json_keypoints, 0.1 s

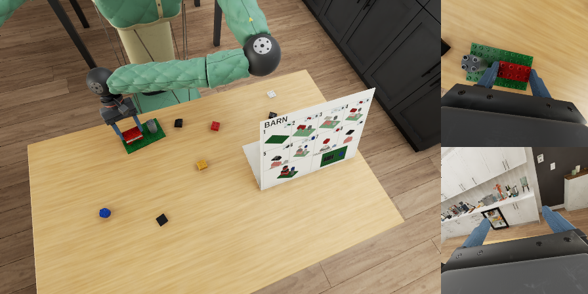R 689 -381 677, 99 15 -7, 14 -98 -14, 110. L 553 -216 60, 46 6 -89, 13 -99 0, 62. Camera 1038 -111 857, -35 21 -91, 39 92 6
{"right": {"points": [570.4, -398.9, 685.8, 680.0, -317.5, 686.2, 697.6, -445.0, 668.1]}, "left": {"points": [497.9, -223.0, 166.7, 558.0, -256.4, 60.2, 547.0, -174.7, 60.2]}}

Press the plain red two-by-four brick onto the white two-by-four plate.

{"right": {"points": [570.4, -398.9, 685.7, 679.9, -317.5, 686.2, 697.6, -445.0, 668.2]}, "left": {"points": [497.6, -223.5, 161.3, 556.9, -251.3, 54.7, 547.4, -180.9, 54.7]}}
